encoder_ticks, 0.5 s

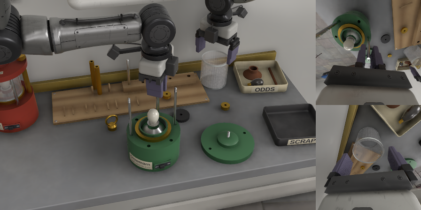R joints 37 39 -81 83 50 -62 -79, 418 -241 102, 0 0 -100, -76 -65 0, 94. L joints 26 16 -90 105 26 -89 -32, 217 -21 159, 1 0 -100, 85 -53 1, 16. Torso joints 644. Base. Camera -558 140 786, 74 -16 -65, -21 -98 0
2466,2490,1123,2997,2612,1348,1150,94,2347,2225,1020,3245,2342,1031,1684,16,644,0,0,2048

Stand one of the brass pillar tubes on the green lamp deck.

2466,2490,1123,2997,2613,1348,1150,94,2357,2229,1029,3286,2355,994,1692,16,645,0,0,2048
